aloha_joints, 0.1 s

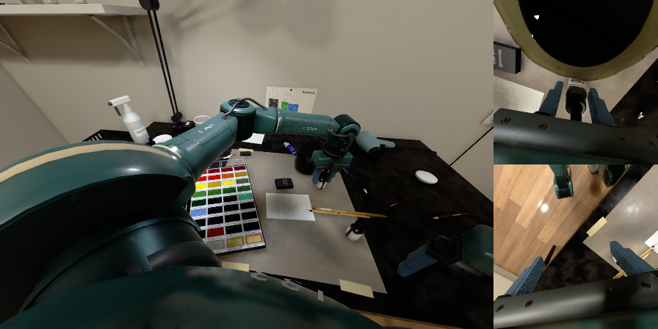R joints 95 39 -81 126 -79 98 -92, 333 -115 176, 0 0 -100, 0 100 0, 110. L joints 85 26 -94 68 -92 82 94, 572 166 38, 0 0 -100, 79 -61 0, 42. Torso joints 289. Base. Head 46 41. Camera 88 60 475, 52 54 -66, 72 -70 0
[1.478, 0.459, -1.639, 1.179, -1.606, 1.435, 1.637, 0.39, 1.657, 0.689, -1.407, 2.199, -1.387, 1.708, -1.614, 1.00, 0.289, 0.000, 0.000, 0.000, 0.800, 0.722]

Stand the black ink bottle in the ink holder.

[1.478, 0.460, -1.639, 1.183, -1.607, 1.435, 1.640, 0.02, 1.657, 0.689, -1.407, 2.199, -1.387, 1.708, -1.614, 1.00, 0.289, 0.000, 0.000, 0.000, 0.799, 0.722]
